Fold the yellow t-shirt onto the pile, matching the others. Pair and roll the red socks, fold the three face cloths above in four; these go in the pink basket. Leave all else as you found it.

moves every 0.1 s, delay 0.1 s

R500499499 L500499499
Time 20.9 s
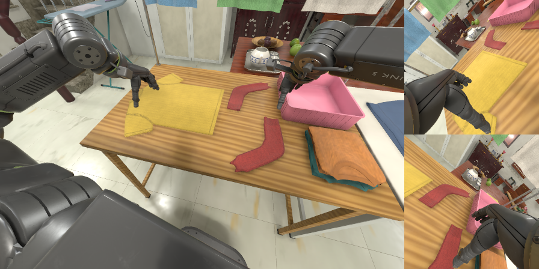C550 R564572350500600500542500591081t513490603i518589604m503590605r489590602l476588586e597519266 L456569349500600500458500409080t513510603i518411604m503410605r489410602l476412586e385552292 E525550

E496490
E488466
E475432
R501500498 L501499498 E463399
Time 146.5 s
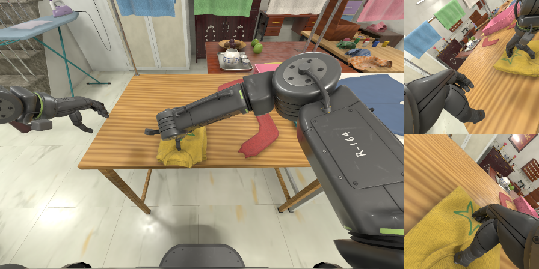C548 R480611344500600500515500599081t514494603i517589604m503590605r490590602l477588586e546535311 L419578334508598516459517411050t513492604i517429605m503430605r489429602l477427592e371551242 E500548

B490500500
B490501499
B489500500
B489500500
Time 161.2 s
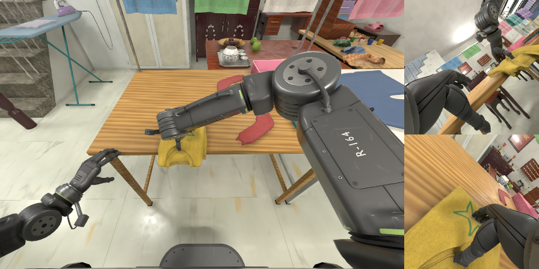C548 R480611345500600500515500599081t514494603i517589604m504589605r490590602l477588586e545535311 L426612314531564570473577442080t513510603i518411604m503410605r489410603l477414587e372556223 E500548

Rt500499500 L532514495518498493500e505519579
Rt500499500m500499501 L538511497518497493500e512529577
R501499499t499500500 L544509498517496493500e518543562
Rt500501500 L549508499516495493500e520556537
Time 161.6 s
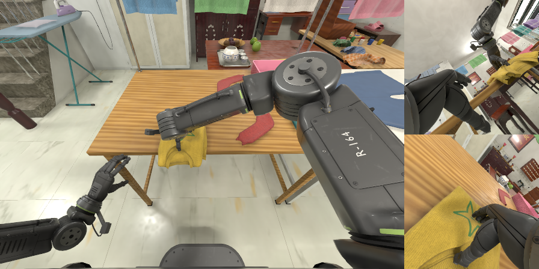C548 R480611344500600500514500599081t514493603i517589604m503590605r490590602l477588586e545535311 L435617313535547581480588457080t513510603i518411604m503410605r489410603l477414587e372560247 E500548

L550506500516495493500e521564514
L547503504512496494500e521560502
L543501508508497496500e520550499
L536499513504498498500e517537500
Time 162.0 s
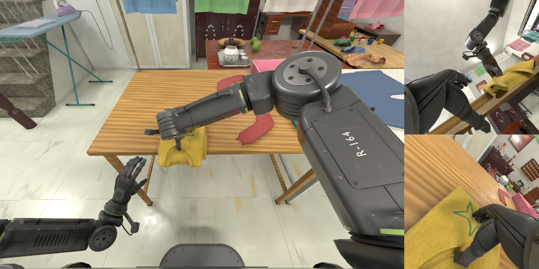C548 R480611344500600500515500599081t513493603i517589604m503589605r490590602l477588586e545535311 L450619314534530589489595472080t513510603i518411604m503410605r489410603l477413586e378578256 E500548

L528497515e514526500
L518497512
hold
hold
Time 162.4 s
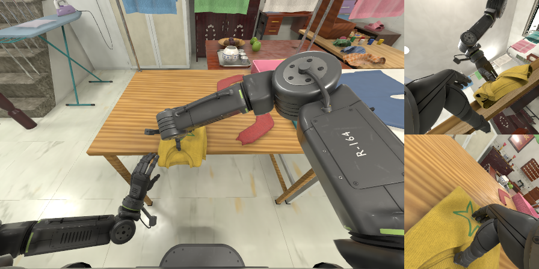C548 R480611344500600500515500599081t513493603i517589604m503589605r490590602l477588586e545535311 L460618318533526591491597476080t513510603i518411604m503410605r489410603l477413586e383588256 E500548

hold
Rm501500500
hold
hold
hold
hold
Rm499500500
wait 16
Rm500499500
hold
hold
hold
hold
hold
hold
hold
hold
hold
Rm501500500
hold
hold
hold
hold
Rm499500500
hold
hold
hold
hold
hold
hold
hold
hold
hold
hold
L502499502
L503499506e502505499
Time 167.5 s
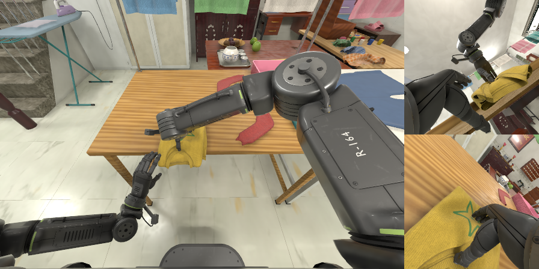C548 R480611344500600500515500599081t513493603i517589604m503590605r490590602l477588586e545535311 L460618319533526591491597475080t513510603i518411604m503410605r489410603l477413586e383588256 E500548

L505499511e504508499
L506499515e506511498
L507499518e508512499
L507499519
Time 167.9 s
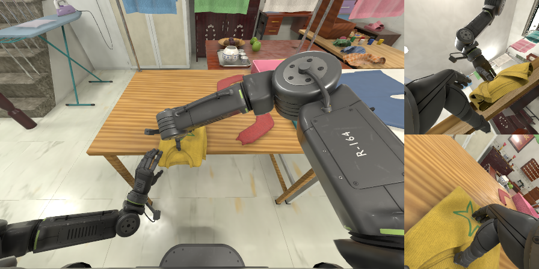C548 R480611344500600500515500599081t513493603i517589604m503590605r490590602l477588586e545535311 L462618323533526591491597476080t513510603i518411604m503410605r489410603l477413586e384590256 E500548

L507499520
L507499519
L506499517
Rm500499501 L505499513
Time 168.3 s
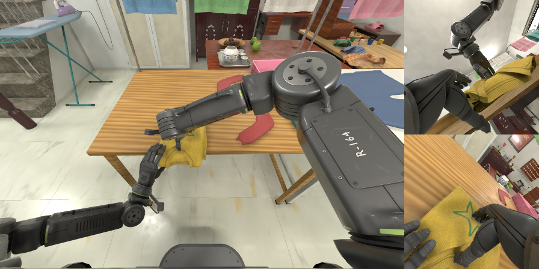C548 R480611344500600500515500599081t513493603i517589604m503590605r490590602l477588586e545535311 L464618329533526591491597476080t513510603i518411604m503410605r489410603l477413586e386593257 E500548

L504499508
hold
hold
hold
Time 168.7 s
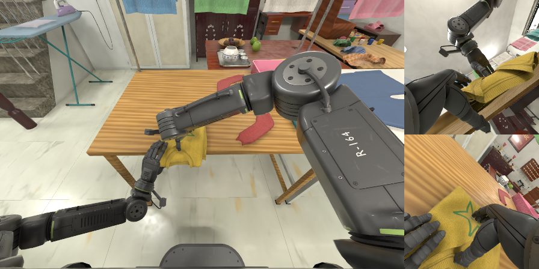C548 R480611344500600500515500599081t513493603i517589604m503589606r490590602l477588586e545535311 L465618332533526591491597476080t513510603i518411604m503410605r489410603l477413586e388594259 E500548

hold
Rm500500499
Lt500490501i500508501m500506500r500506500l500505502
Li500514501m500511500r500512500l500509504
Li500513501m500512500l500509504
Lt500494500i500505500m500505500r500509499
Lt500495500i500502500m500505500r500504499
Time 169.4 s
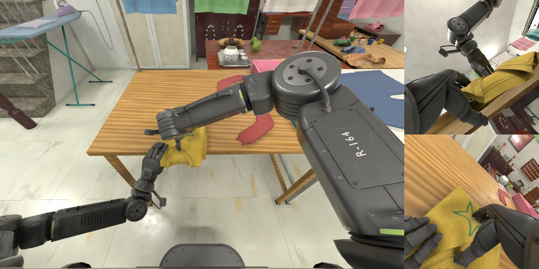C548 R480611344500600500515500599081t513493603i517589604m503590605r490590602l477588586e545535311 L465618332533526591491597475066t513501604i518423605m503420605r489420603l477423591e388594259 E500548

Lt500492501i500503500m500501500r500507500l500502500
Lt500498500i500501500m500502500r500501500l500498500
Lm500502500
Rm500499501
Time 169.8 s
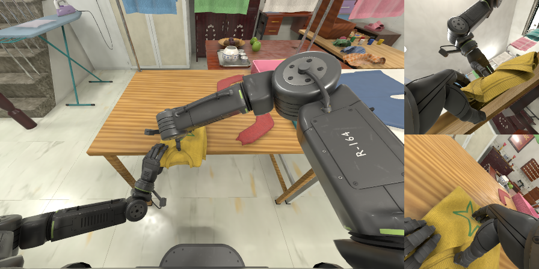C548 R480611344500600500515500599081t513493603i517589604m503590605r490590602l477588586e545535311 L465618332533526591491597475057t513494605i517426605m503424605r489426602l478428592e388594259 E500548

hold
hold
L501499500501499500500
hold
hold
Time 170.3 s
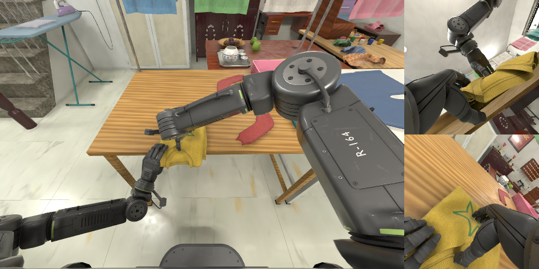C548 R480611344500600500515500599081t513493603i517589604m503589606r490590602l477588586e545535311 L465618332533526591491597476058t513496604i517426605m503425605r489425602l477426592e388594259 E500548

L501499499
hold
hold
hold
hold
Rm500500499
hold
hold
hold
hold
hold
Rm500500501
hold
hold
hold
hold
hold
hold
Rm500499500
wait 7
L501498499
L500496499
L500494499499501500500
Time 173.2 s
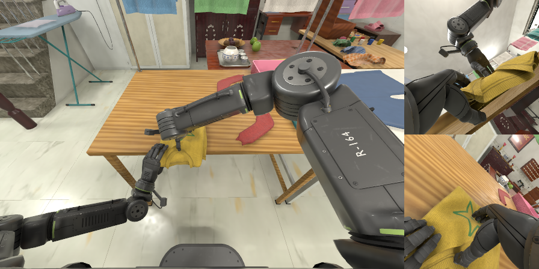C548 R480611344500600500515500599081t513493603i517589604m503589605r490590602l477588586e545535311 L465618332532525591491597476058t513496604i517426605m503425605r489425602l477425592e388594259 E500548

L500493498
L501492498
Rm500500499 L501492497
L501492497
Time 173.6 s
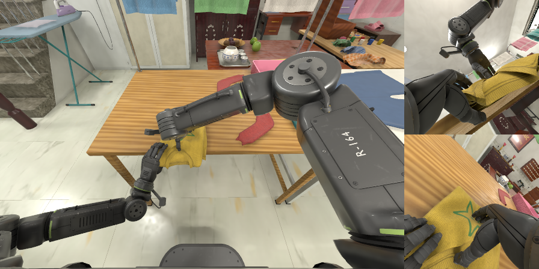C548 R480611344500600500515500599081t513493603i517589604m503589605r490590602l477588586e545535311 L465616331533526591491597475058t513496604i517426605m503425605r489425602l477425592e387593258 E500548

L501492497
L501492497
Rm500500501 L501491497
L500491498
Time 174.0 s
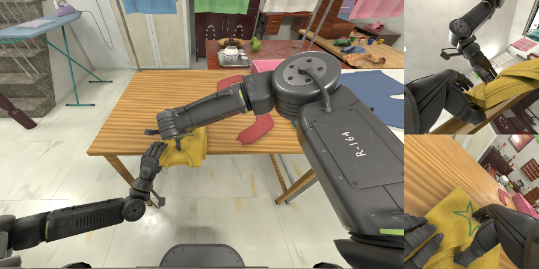C548 R480611344500600500515500599081t513494603i517589604m503590604r490590602l477588586e545535311 L465614331533526591491596475058t513496604i517426605m503425605r489425602l477425592e386592258 E500548

L500491499
L500491499
L501492499
L501493499
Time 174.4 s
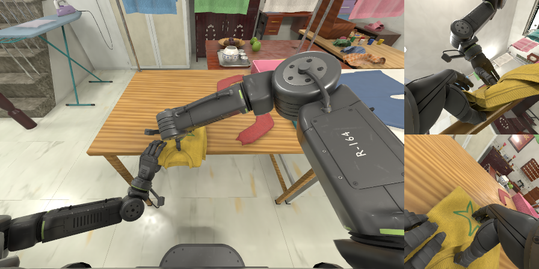C548 R480611344500600500515500599081t513494603i517589604m503590605r490590602l477588586e545535311 L465611330533526591491596475058t513496604i517426605m503425605r489425602l477425592e385591258 E500548

hold
hold
Rm500499500
hold
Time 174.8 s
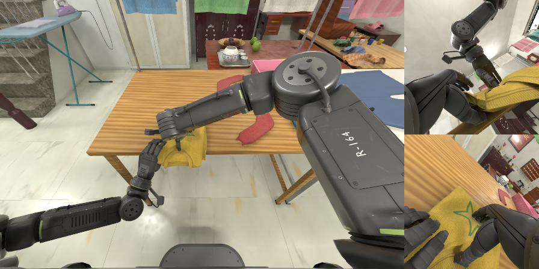C548 R480611344500600500515500599081t513494603i517589604m503590605r490590602l477588586e545535311 L465610330533526591491596475058t513496604i517426605m503425605r489425602l477425592e385590257 E500548

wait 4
Lt500495500i500504500m500504500r500505500l499503500
Lt500494500m500505500l499504500
Li500504500m500505500r500505500l499503500
Lt500495500i500504500m500505500r500505500l500499499
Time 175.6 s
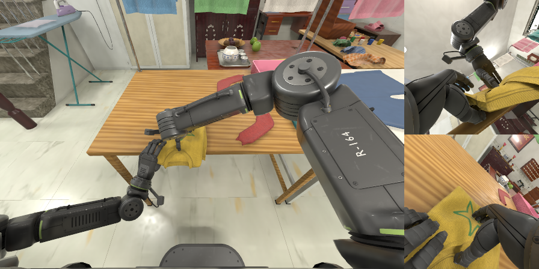C548 R480611344500600500515500599081t513494603i517589604m503590605r490590602l477588586e545535311 L465610330533526591491596475052t513493604i517429605m503428605r489428602l477430593e385590257 E500548

Lt500495500i500505500m500505500r500505500l500498498
Li500505500m500505500r500505500
Lt500496500i500505500m500505500r500505500l499493498
Lt500496500i500505500m500505500r500505500
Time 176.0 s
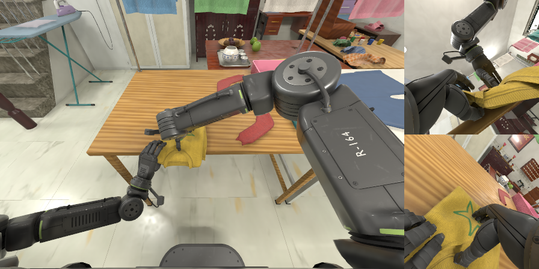C548 R480611344500600500515500599081t513494603i517589604m503590605r490590602l477588586e545535311 L465610330533526591491596475041t513487604i517434605m503434605r489434602l478431592e385590257 E500548

Lt500496500i500505500m500505500r500505500l500496500
Lt500496500i500506500m500505500r500505500
Lt499496500i500506500m500505500r500505500
Lt499496500i500506500m500505500r500505500
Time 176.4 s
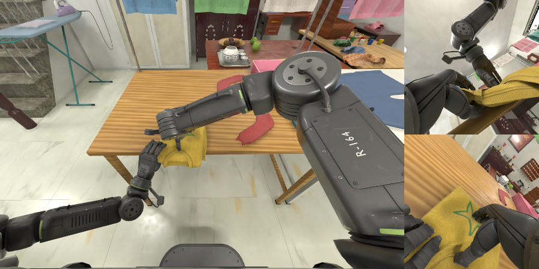C548 R480611344500600500515500599081t513494603i517589604m503590605r490590602l477588586e545535311 L465610330533526591491596475030t513483604i517440606m503441605r489440602l477424592e385590257 E500548

Lt500496500i500506500m500505500r500505500
Rm499500500 Lt500496500i500506500m500505500r500505500
Lt500496500i500506500m500505500r500505500
Lt500496500i500506500m500505500r500505500
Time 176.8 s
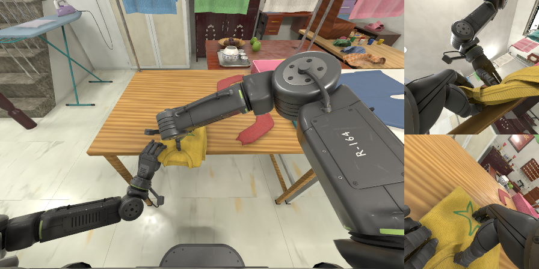C548 R480611344500600500515500599081t513494603i517589604m503590605r490590602l477588586e545535311 L465610330533526591491596475019t513479604i517447606m503447605r489446602l477425592e385590257 E500548

Lt500496500i500506500m500505500r500505500
Lt500496500i500507500m500505500r500505500
Lt500495500i500507499m500506500r500505500
Rm501500500 Lt500495500i500507498m500506500r500505500
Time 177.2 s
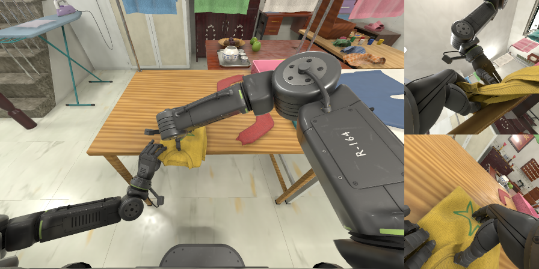C548 R480611344500600500515500599081t513494603i517589604m503590605r490590602l477588586e545535311 L465610330533526591491596475009t513475605i517454606m503452606r489452602l477425592e385590257 E500548

Lt500494500i500506498m500506500r500505500
Lt500497499m500507499r500505500
Lt501486496i499507498m500504498r500505500
Lt502474490i498514494m501507495
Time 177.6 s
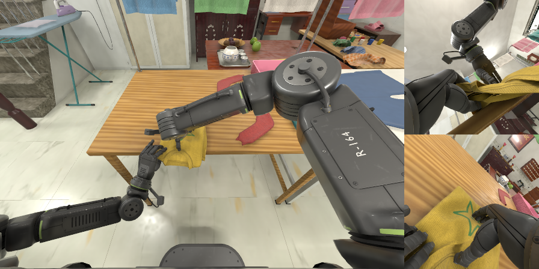C548 R480611344500600500515500599081t513494603i517589604m504590605r490590602l477588586e545535311 L465610330533526591491596475005t513475606i518457606m503458607r489458602l477425592e385590257 E500548

Lt504464483i498519491m501509494l500501500
Lt504464482
Lt504463482i497518491m502510495
L501500499t504464482l500501500
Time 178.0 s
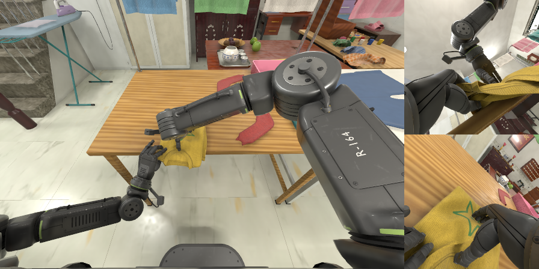C548 R480611344500600500515500599081t513494603i517589604m504590605r490590602l477588586e545535311 L465610330533526591491596475003t513474605i517459605m501459605r489461603l477426592e385590257 E500548

Li498519490
Rm499500500 L501501500t504464482l500502500
Li497520490
Lt504464482
L501500499l500501500
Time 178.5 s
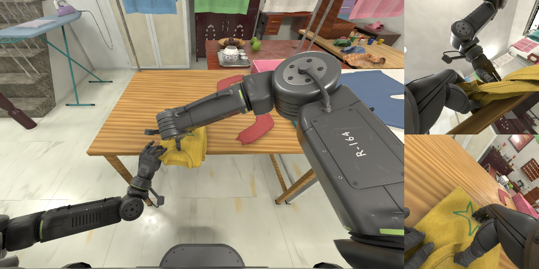C548 R480611344500600500515500599081t513494603i517589604m503590605r490590602l477588586e545535311 L465610331533526591491596475003t513473605i518457606m501459606r489461603l477428592e385590258 E500548

L501500499
Lm503511494l500501500
L501501499l500501500
Ll500501500
Rm500499500 Ll500501500
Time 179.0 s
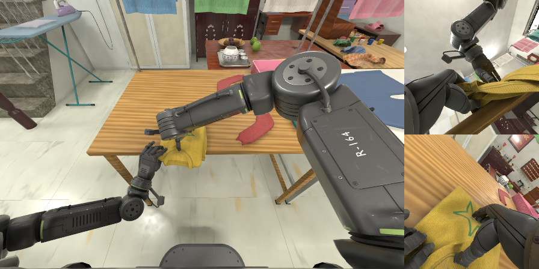C548 R480611344500600500515500599081t513494603i517589604m503590605r490590602l477588586e545535311 L465610331533526591491597475003t513473605i518458606m503458606r489461603l477430592e385591258 E500548

Rm501499501 L501500500l500501500
L501500500l500501500
L501501500
Ll500501500
hold
Ll500501500
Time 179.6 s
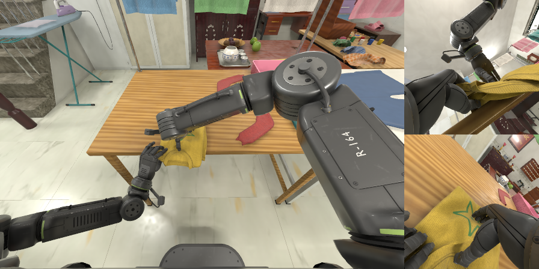C548 R480611344500600500515500599081t513494603i517589604m504590606r490590602l477588586e545535311 L465611331533526591491597475003t513473605i518458606m503458606r489461603l477432592e385591258 E500548

Rm500500499 Ll500501500
L501500499
Rm499500499 Ll500501500
hold
Ll500501500
Ll500501500
Rm500499501
Ll500501500
hold
Ll500501500
hold
Ll501502500
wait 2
Ll500501500
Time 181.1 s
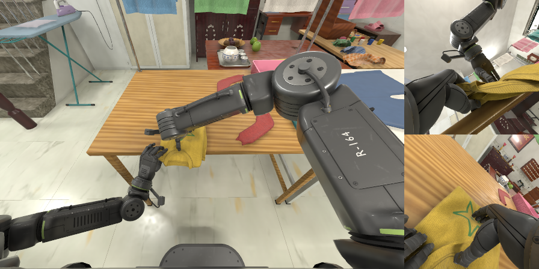C548 R480611344500600500515500599081t513494603i517589604m503589605r490590602l477588586e545535311 L465611331533526591491597475003t513473605i518458606m503458606r489461603l477437592e385591258 E500548

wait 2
Ll500501500
hold
Rm501500500 Ll500501500
Ll500501500
hold
Ll500501500
Ll500501500
Rm500500499
Ll500502500
Rm499500500
hold
Ll500502500
hold
Ll500502500
Ll500502500
Ll500502500
Rm500499500 Ll500502500
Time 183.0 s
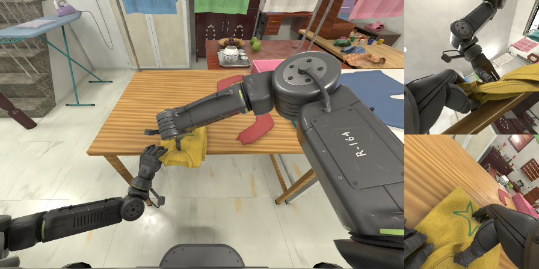C548 R480611344500600500515500599081t513494603i517589604m503590605r490590602l477588586e545535311 L465611331533526591491597475003t513473605i518458606m503458606r489461603l477443592e385591258 E500548

Ll500502500
Ll500502500
Ll501502500
Ll501502499
Ll501502499
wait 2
R501492499m501500501
R502484499500499500500
R504473500502497500500t500499500
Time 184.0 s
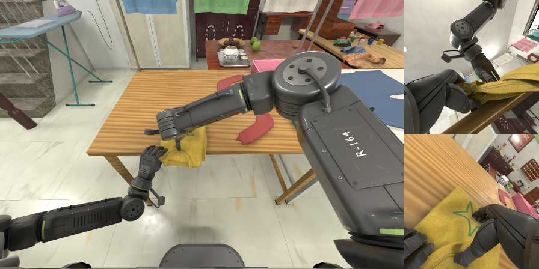C548 R480611344500600500515500599081t513494603i517589604m503590605r490590602l477588586e545535311 L465611331533526591491597475003t513473605i518457606m503458606r489461603l477447591e385591258 E500548

R508467500505494500500t499497501m499500500
R517465501508490500500t499496500
R526467502510487500500t499497500
R532474501512486500500t500499500
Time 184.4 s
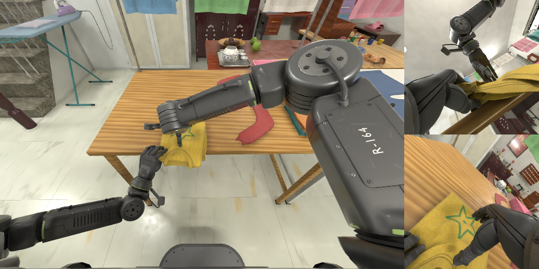C548 R482602345500600504509496599081t513491603i517589604m503590606r490590602l477588586e550530310 L465611331533526591491597475003t513473605i518457606m503458606r489461603l477447591e386591258 E500548

R535481500514486501500e543483491
R535488498516487501500
R535492496517488502500
R536494495517489503500
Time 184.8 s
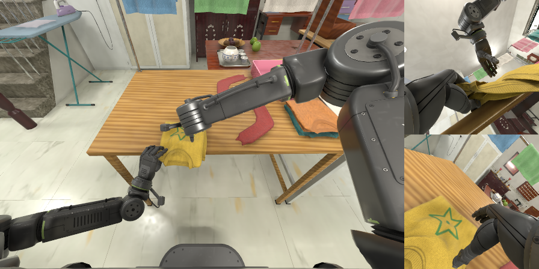C548 R492595346498598518495482598081t513489603i517589604m503590606r490590602l477588586e563524307 L465611331533526591491597475003t513473605i518457606m503458606r489461603l477447591e385591258 E500548

R536496494517490503500
R536497493517490503500e544506488
R536498493517490503500e543509487
R534498492517490503500
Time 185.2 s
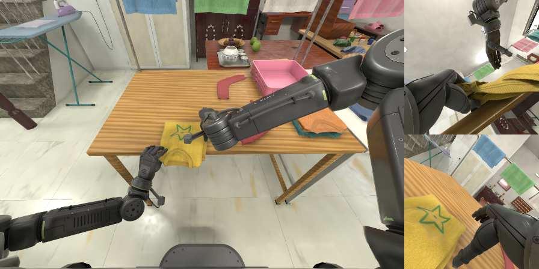C548 R502594345492593535484464592081t513490603i517589604m503590606r490590602l477588586e576525304 L465611331533526591491596475003t513473605i518457606m503458606r489461603l477447591e385591258 E500548

R533499492517490504500e548523484
R532501490518490504500e550534482
R532503488518491505500e552543478
R532506483519493506500e553553473
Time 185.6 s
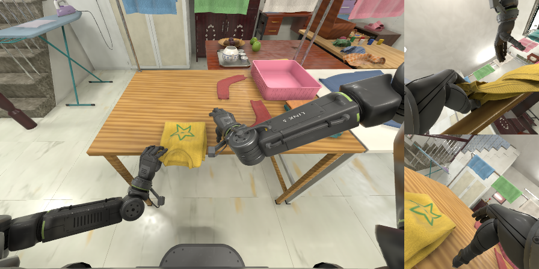C548 R512593344484585551477447582081t513490603i517589604m503590606r490590602l477588586e591530300 L465611331533526591491596475003t513473605i518457606m503458606r489461603l477447591e385591258 E500548

R533509478519494507500e554559465 L500500500
R532514473519495507500e551564458 Le500501500
R531517469519495507500e547562452
R527521466519495507500e538558451 Lt502471487i497517492m501509495
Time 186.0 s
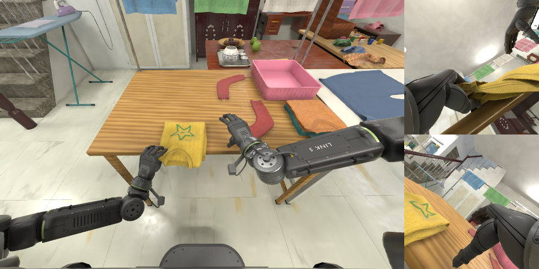C548 R522595338475572565475431568081t513490603i517589604m503590606r490590602l477588586e607547290 L465611331533526591491596475003t513473605i519457606m503458606r489461603l477447591e385591258 E500548

R523523465519495507500e529552453 Lt501479493i498512495m500507497l500499500
R515526465518496507500e517549462 Lt501480493
R508529466517497507500e508548470
R499535466515498506500e496551480 Lt501476492i497514494m501508496
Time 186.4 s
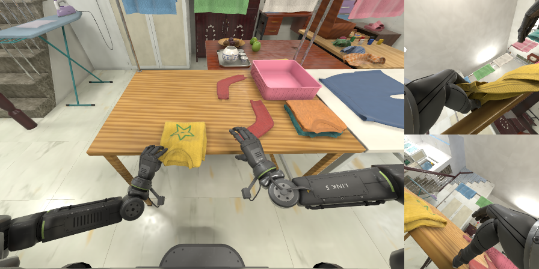C548 R529601329466556576478417551081t513490603i517589604m503590606r490590602l477588586e617564276 L464611331533526591491597475003t514473605i519457606m503458607r489461603l477446591e385591258 E500548

R491539466514499506500e488554487 Lt502473489i497515493m502509495
R484540468514500506500e481557490 Lt502470487i496517492m502510495
R479537473513500506500e475558491 Lt503467485i495518491m502511494
R472528480511502505500e472554492 Lt503464483i496521490m503512494
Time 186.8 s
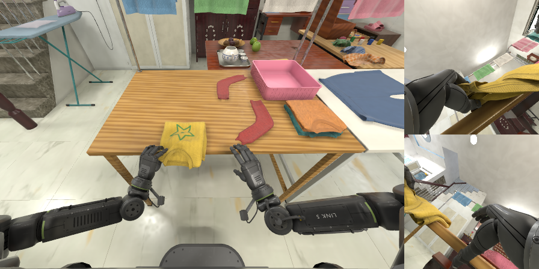C548 R527612319462541583483409537081t513490603i517589604m503590606r490590602l477588586e615580271 L464611331533526591491596475003t514473605i519457606m502458607r489461603l476446591e385591258 E500548

R467519488508503504500e469550494 Lt504463481i496522489m503512493
R459510494506505503500e464548494
R454506498505505502500e460548492
R452503502504505502500e459545490
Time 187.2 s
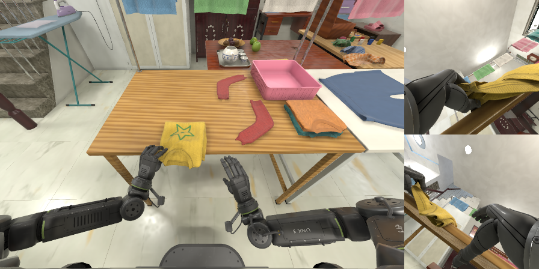C548 R518619315463530588488405527081t513490603i517589604m503590606r490590602l477588586e606596269 L464611331533526591491596475002t513473605i518457606m501458607r489461603l476446591e385591258 E500548

R455501506e461540488
R464499511e468531488
R473499514e476522490
R484499512e485513494
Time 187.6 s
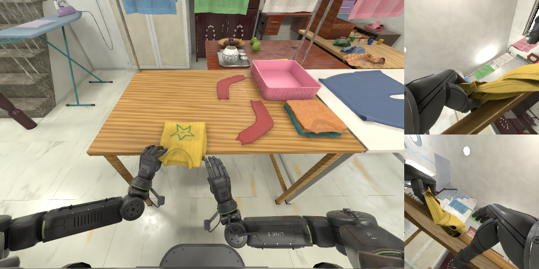C548 R504619316466526591491403524081t513490603i517589604m503590606r490590602l477588586e594609266 L465611331533526591491596475002t513473605i518457606m501458607r489461603l476446591e385591258 E500548

R492499507500500500500
hold
hold
hold
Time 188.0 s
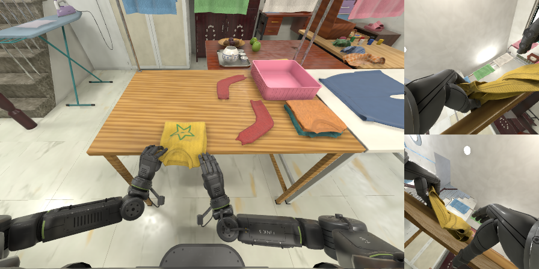C548 R500619319467526591491403524081t513490603i517589604m503590606r490590602l477588586e590613264 L465611331533526591491596475002t513473605i518457606m501458607r489461603l476446591e385591258 E500548

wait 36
R499499503
R498499507e497503498
R497499512e494505496
R496500516
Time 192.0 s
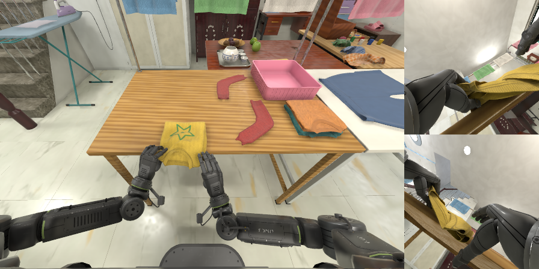C548 R500619320466526591491403524081t513490603i517589604m503590606r490590602l477588586e590613264 L465611331533526591491596475002t513473605i519457606m501458607r489461603l476446591e385591258 E500548

R495500519
R494499521
R494499521
R494498521
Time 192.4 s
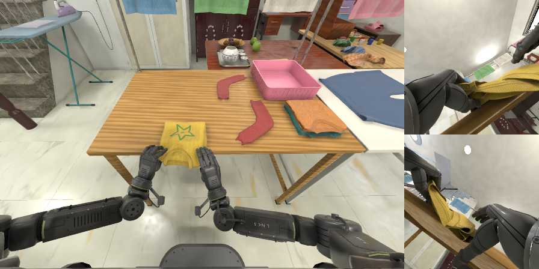C548 R498619326466526591491403524081t513490603i517589604m503590606r490590602l477588586e587614265 L465611331533526591491596475002t513473605i519457606m501458607r489461603l476446591e385591258 E500548

R495499518500500499500
R496499514
R498499509
hold
